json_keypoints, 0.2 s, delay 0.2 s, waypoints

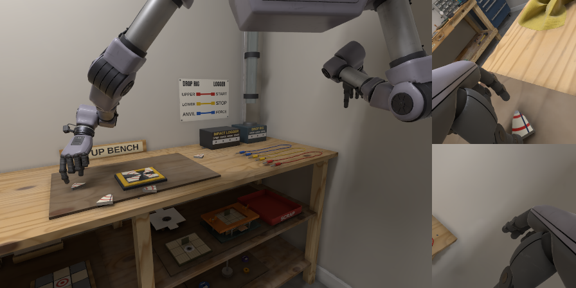R 329 -401 293, 20 -20 -96, 65 -71 28, 96, tips 15 -12 123, 26 105 124, 5 106 125, -16 106 122, -40 102 103. L 195 645 54, -2 0 -100, 100 -6 -2, 33, tips 15 -13 125, 23 -80 126, 5 -43 74, -11 -40 66, -27 -38 59. Base. Camera -583 233 338, 97 -8 -23, -9 -100 0
{"right": {"points": [305.6, -377.6, 408.5, 292.0, -360.3, 277.1, 366.8, -442.7, 309.6], "thumb": [15.0, -12.0, 123.1], "index": [25.9, 105.4, 124.4], "middle": [5.0, 106.3, 125.3], "ring": [-16.1, 106.2, 121.7], "little": [-39.7, 102.0, 103.2]}, "left": {"points": [197.8, 645.6, 174.0, 221.7, 643.6, 53.4, 168.7, 646.9, 54.6], "thumb": [15.3, -13.3, 124.6], "index": [23.4, -79.7, 126.1], "middle": [5.0, -43.1, 73.8], "ring": [-11.3, -40.1, 66.1], "little": [-27.1, -37.7, 59.3]}, "base": [0.0, 0.0, 0.000]}

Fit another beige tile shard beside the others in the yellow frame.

{"right": {"points": [306.1, -377.4, 408.5, 291.9, -359.5, 277.2, 367.0, -442.0, 309.0]}, "left": {"points": [198.0, 644.9, 171.3, 222.1, 643.7, 50.7, 168.7, 646.8, 51.9], "thumb": [15.4, -13.2, 124.6], "index": [23.6, -79.9, 126.1], "middle": [5.0, -43.5, 73.6], "ring": [-11.6, -40.6, 64.9], "little": [-27.1, -37.7, 59.2]}, "base": [0.0, 0.3, -0.001]}
